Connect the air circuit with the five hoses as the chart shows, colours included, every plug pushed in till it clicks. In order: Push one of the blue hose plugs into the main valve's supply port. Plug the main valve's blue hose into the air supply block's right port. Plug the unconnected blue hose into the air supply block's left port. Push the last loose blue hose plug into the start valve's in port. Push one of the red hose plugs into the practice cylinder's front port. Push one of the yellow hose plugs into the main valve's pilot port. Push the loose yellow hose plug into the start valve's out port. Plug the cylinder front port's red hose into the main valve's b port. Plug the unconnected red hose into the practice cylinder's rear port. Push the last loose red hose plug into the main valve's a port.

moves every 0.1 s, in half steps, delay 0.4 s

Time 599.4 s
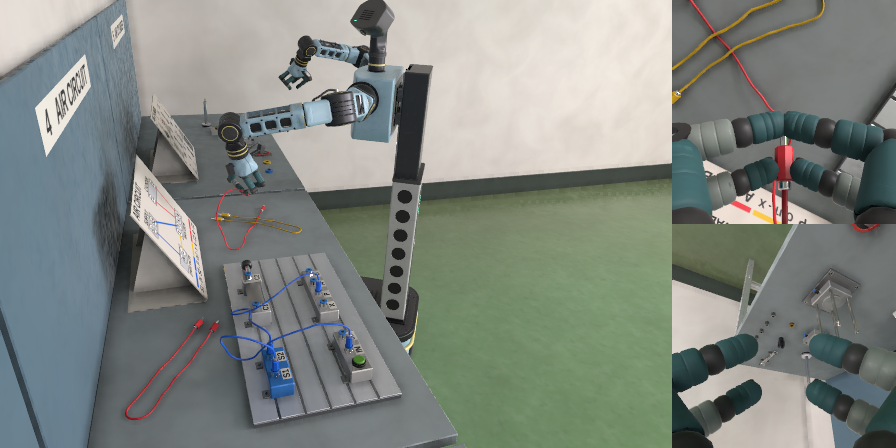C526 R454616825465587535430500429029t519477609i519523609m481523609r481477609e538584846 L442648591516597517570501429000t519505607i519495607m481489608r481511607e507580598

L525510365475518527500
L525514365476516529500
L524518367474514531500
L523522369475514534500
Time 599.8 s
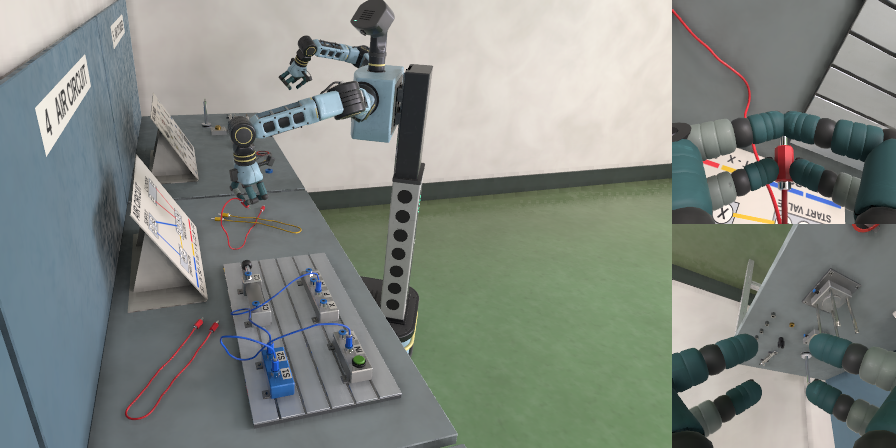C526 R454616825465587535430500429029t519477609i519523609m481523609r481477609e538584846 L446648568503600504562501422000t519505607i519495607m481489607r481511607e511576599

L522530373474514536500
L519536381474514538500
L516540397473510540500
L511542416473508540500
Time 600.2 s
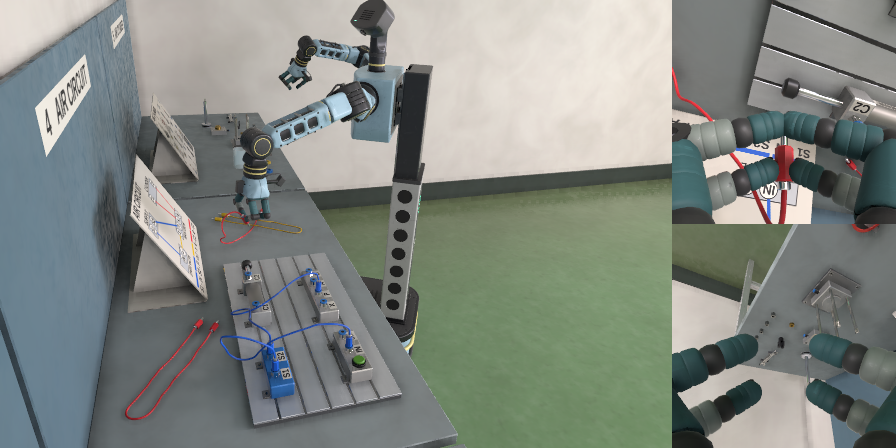C526 R454616825465587535430500429029t519477609i519523609m481523609r481477609e538584846 L449651545486599492555501416000t519505607i519495607m481489607r481511607e514578598

L507540442476504537500
L504534464480502530500
L504522483487500520500
hold
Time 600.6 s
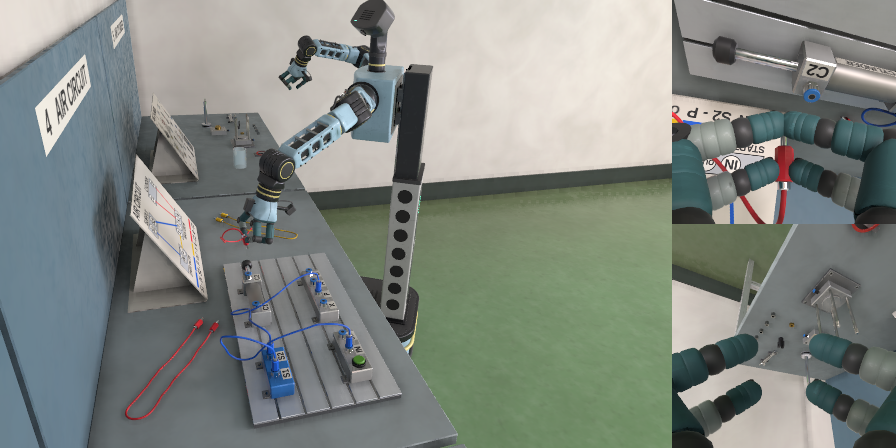C526 R454616825465587535430500429029t519477609i519523609m481523609r481477609e538584846 L451657529466593483549501413000t519505607i519495607m481490607r481510607e514584597

hold
hold
hold
hold
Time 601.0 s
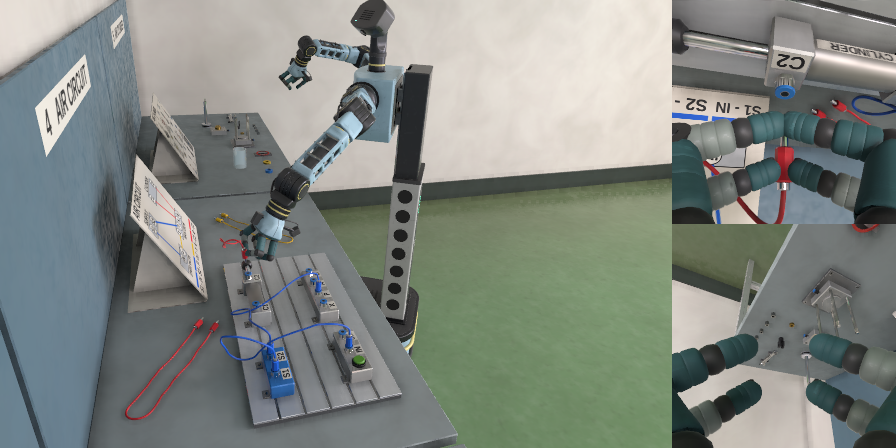C526 R454616825465587535430500429029t519477609i519523609m481523609r481477609e538584846 L451662522452584475547500412000t519505607i519495607m481490607r481510607e517588596

hold
L502496504
hold
hold
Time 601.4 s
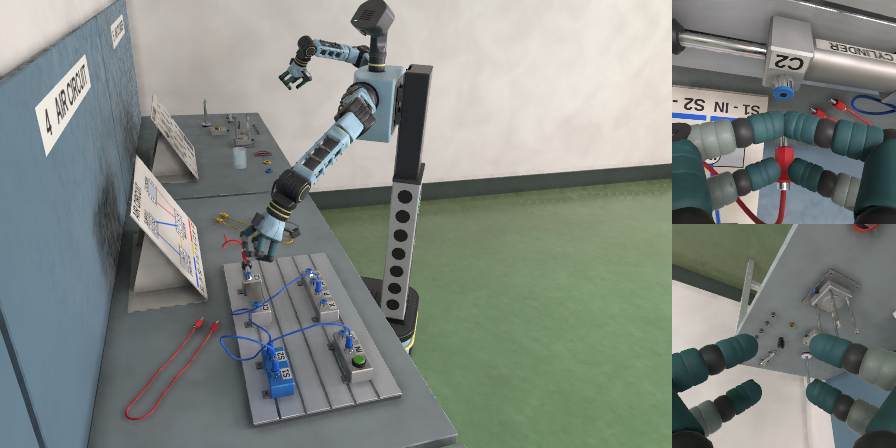C526 R454616825465587535430500429029t519477609i519523609m481523609r481477609e538584845 L451662522451583474547500412000t519505607i519495607m481490607r481511607e517588596

hold
L502498501
hold
hold
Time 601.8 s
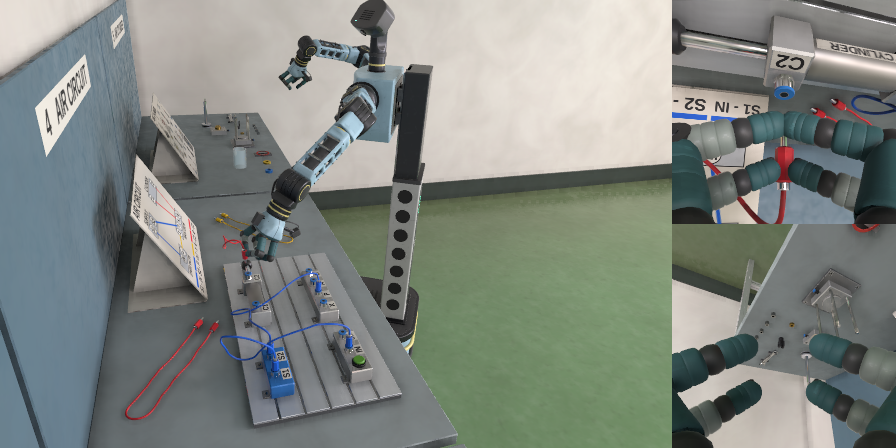C526 R454616825465587535430500429029t519477609i519523609m481523609r481477609e538584846 L451662522451583474547500412000t519505607i519495607m481490607r481511607e517588596

L503508502
L503518502
L505528503
L505532503
L504528501
L503522502
L502516501
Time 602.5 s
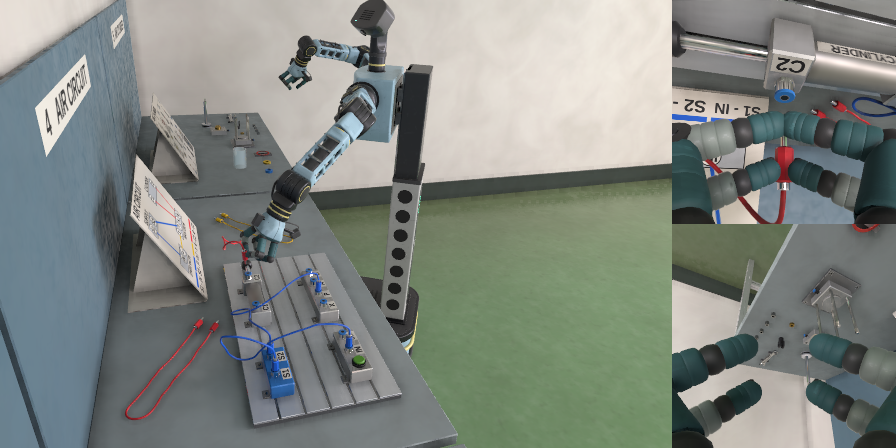C526 R454616825465587535430500429029t519477609i519523609m481523609r481477609e538584846 L451664522451583474547500412000t519505607i519495607m481490607r481511607e517589596

L502512501
L502510501
L502508501
L503508502
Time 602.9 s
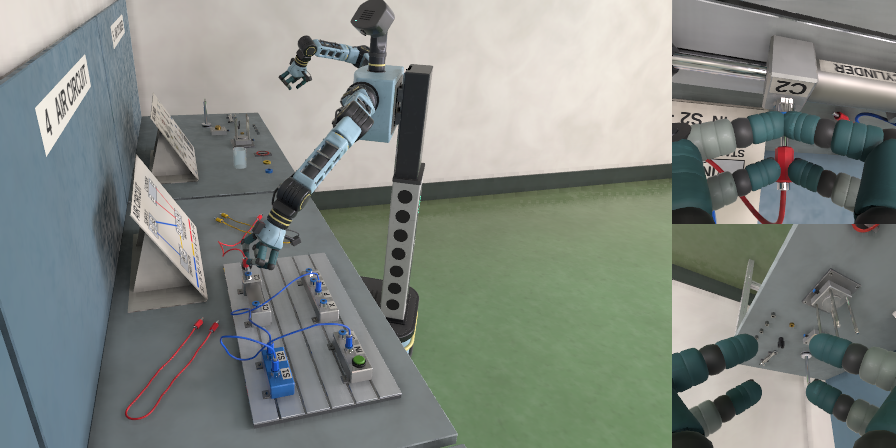C526 R454616825465587535430500429029t519477609i519523609m481523609r481477609e538584846 L451669523451583474547500412000t519505607i519495607m481490607r481511607e515591596

hold
hold
Lr500489492
hold
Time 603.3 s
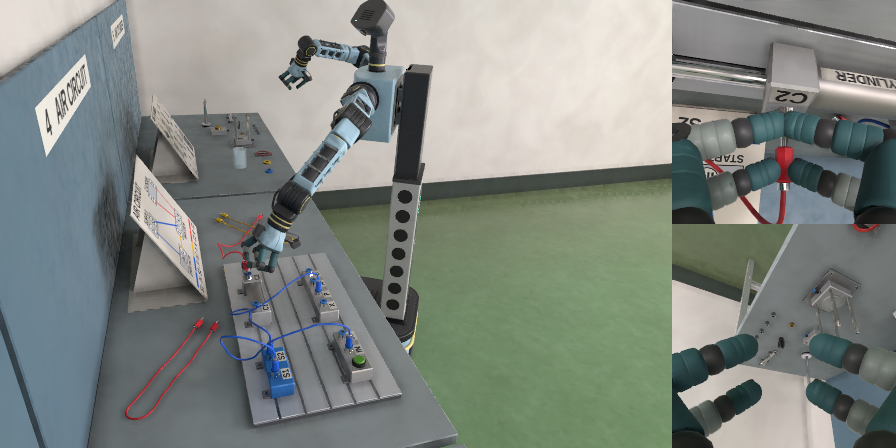C526 R454616826465587535430500429029t519477609i519523609m481523609r481477609e538584846 L451671523451583473548500412000t519505607i519495607m481490607r481511607e514592596

hold
L500498500
L500492500
L498492499
L498492499
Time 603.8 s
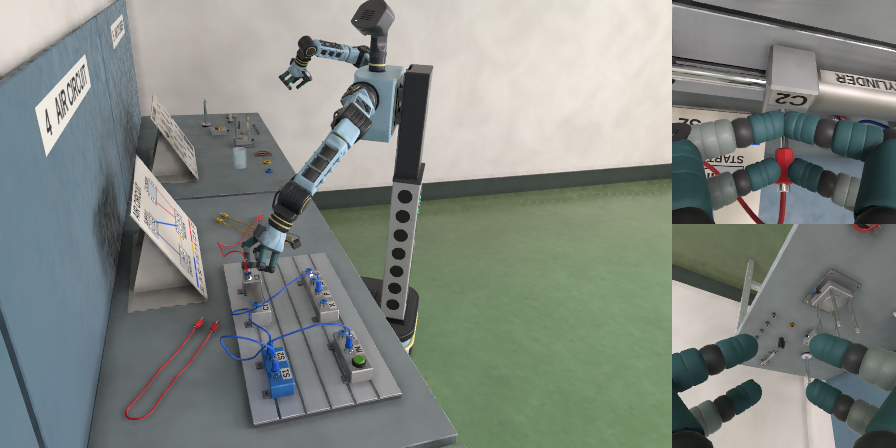C526 R454616826465587535430500429029t519477609i519523609m481523609r481477609e538584845 L451671523451583473548500412000t519505607i519495607m481490607r481510606e515592596

L500496500
L499500502
L501506503
L502508501
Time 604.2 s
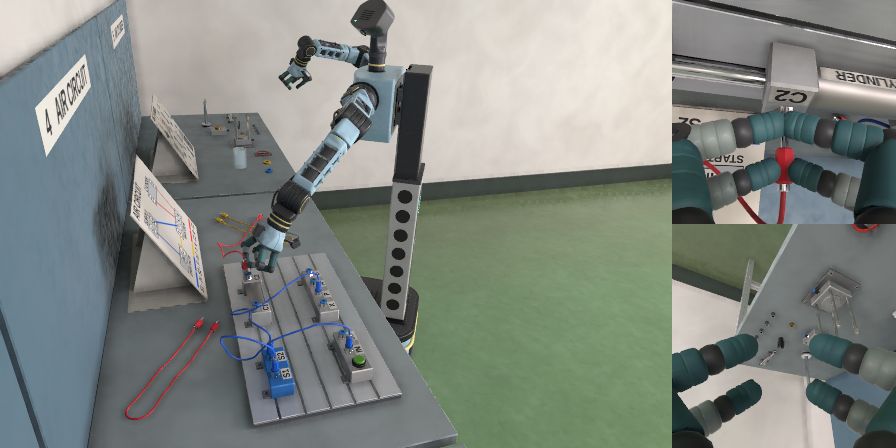C526 R454616825465587535430500429029t519477609i519523609m481523609r481477609e538584845 L451670522451583474547500412000t519505607i519495607m481490607r481511607e515592596

L503506499
hold
hold
hold
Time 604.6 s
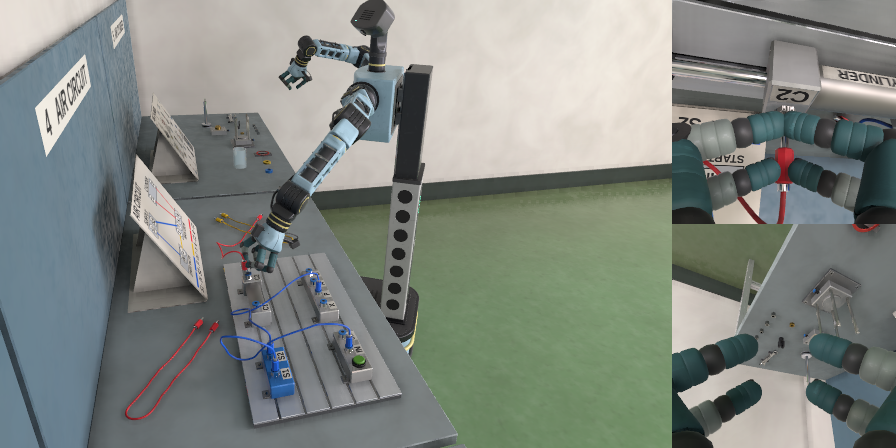C526 R454616825465587535430500429029t519477609i519523609m481523609r481477609e538584846 L450671522451583474547500412000t519505607i519495607m481490607r481511607e514593596

L502498501
L502492501
L506492502
L511492505
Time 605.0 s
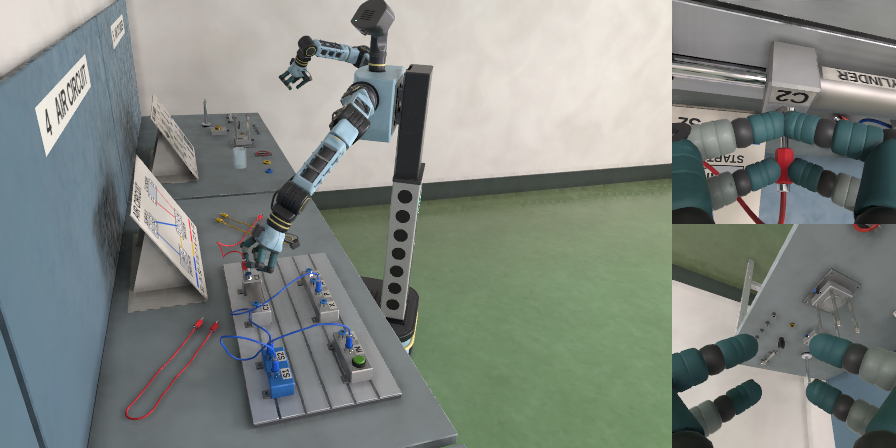C526 R454616826465587535430500429029t519477609i519523609m481523609r481477609e538584845 L451671522451583473547500412000t519505607i519495607m481490607r481511607e514593596

L512496508
L508500506
L505506503
L503508499
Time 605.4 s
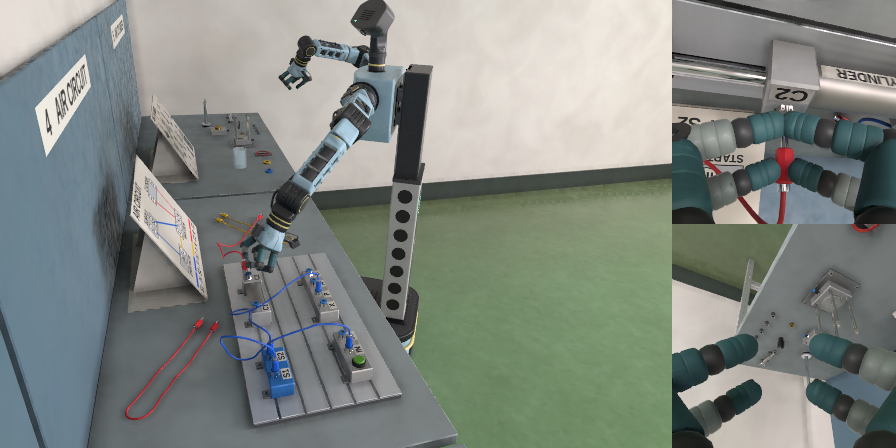C526 R454616825465587535430500429029t519477609i519523609m481523609r481477609e538584845 L451670522451583474547500412000t519505607i519495607m481490607r481511607e514592596

L502506501
L502502501
hold
hold
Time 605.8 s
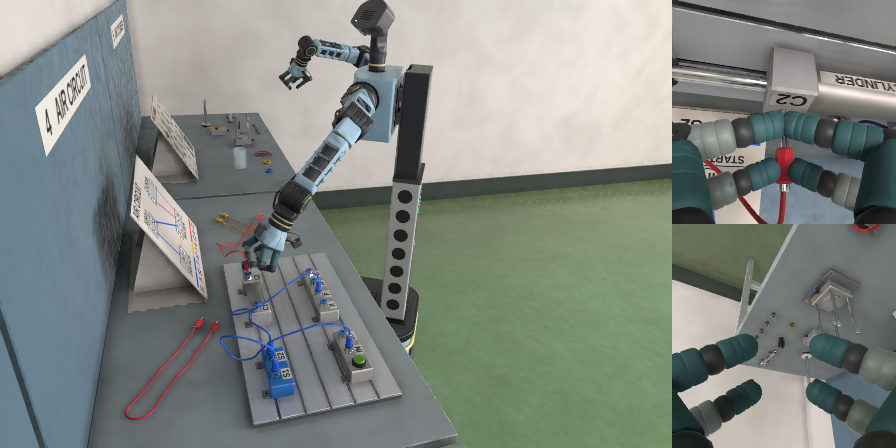C526 R454616825465587535430500429029t519477609i519523609m481523609r481477609e538584846 L452671523451583474547500412000t519505607i519495607m481490607r481511607e516591596

hold
hold
L500510500t500492494i500513489m500514489r500487490
L500518500t500492493i500513488m500514488r500486489
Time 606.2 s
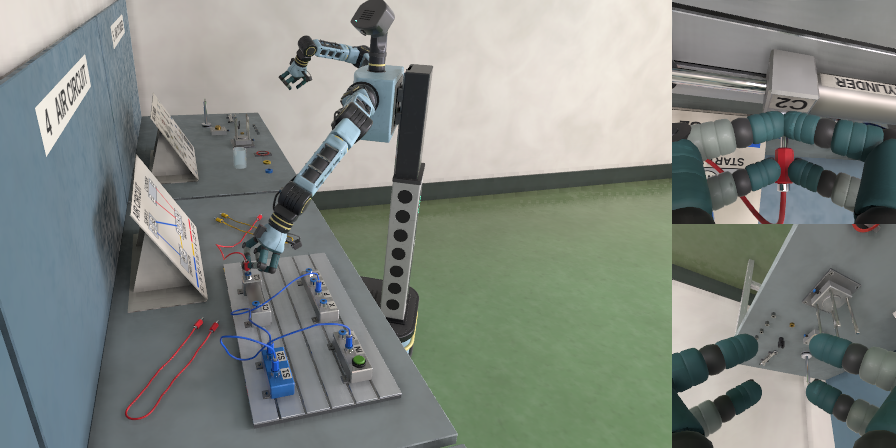C526 R454616825465587535430500429029t519477609i519523609m481523609r481477609e538584846 L452671523451583474547500412000t519505607i519495607m481490607r481511607e515592596

L498526499
L497530498
L495534497
L493534496
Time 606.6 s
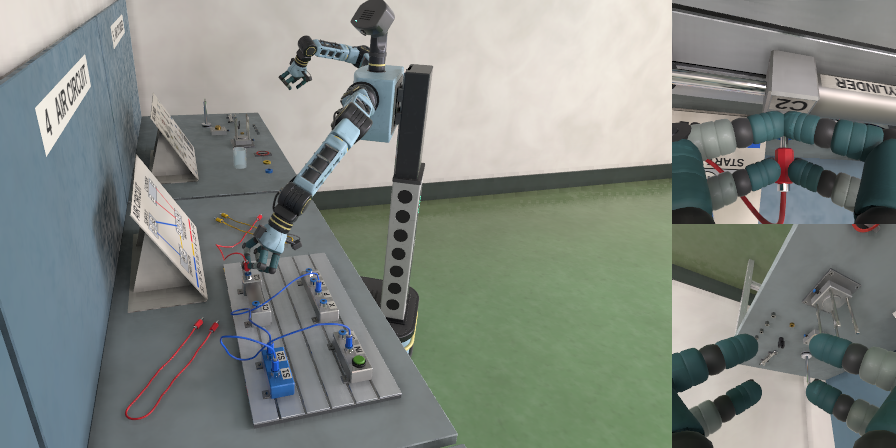C526 R454616826465587535430500429029t519477609i519523609m481523609r481477609e538584845 L452672523451583474547500412000t519505607i519495607m481490607r481511607e515592596

Lr500487490
Lm500513490
L494510498
L496500499i500512490
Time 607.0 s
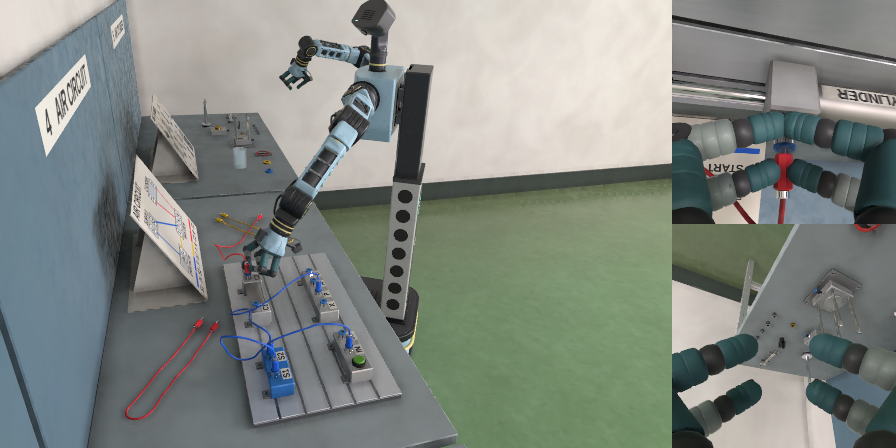C526 R455616826464587534430499429029t519477609i519523609m481523609r481477609e538584846 L452675523450583473548500412000t519505607i519495606m481490605r481510606e512595596

L496494499
L498488499
L498486499
Li500513489m500514490
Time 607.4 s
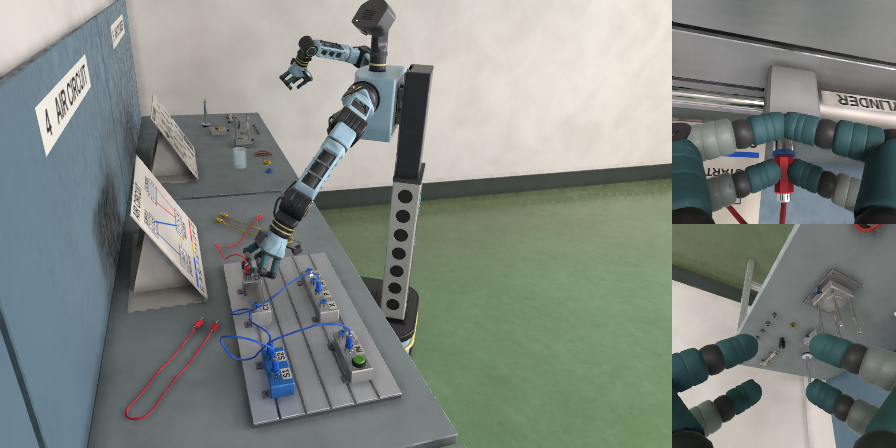C526 R455616826464587535430499429029t519477609i519523609m481523609r481477609e538584845 L452675523451583473547500412000t519505606i519495606m481490605r481510606e511596596

Lm500514489
hold
hold
L501496503500500500500
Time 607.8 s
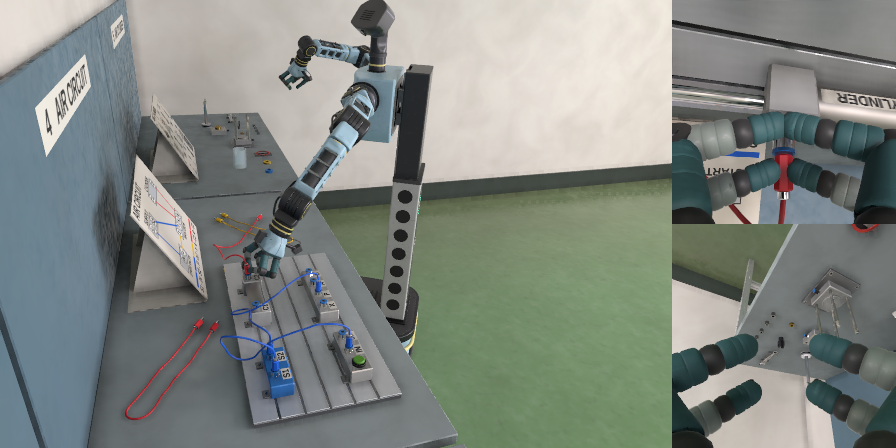C526 R454616825465587535430500429029t519477609i519523609m481523609r481477609e538584845 L452675523452583474547500412000t519505606i519495606m481490607r481510607e514594596

hold
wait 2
L502498501
hold
hold
